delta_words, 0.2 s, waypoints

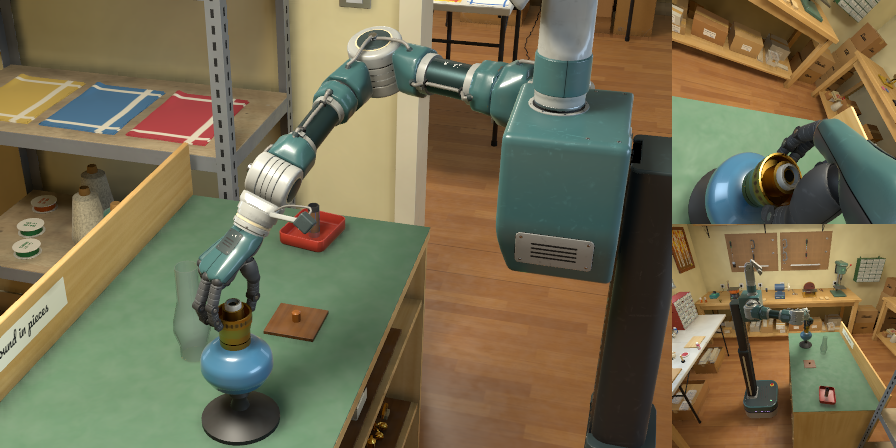R -172 868 1270, 0 100 1, -77 1 -64, 51, tips 14 12 124, 23 79 125, 6 78 125, -10 42 56, -22 42 51. Base. Camera 1084, 0 49 87, 100 1 0

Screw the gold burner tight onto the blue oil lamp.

R right 2 down 4 away 1 cw 40 close 14t502521497i499490499m500489498r500500500l501498501 B500500500
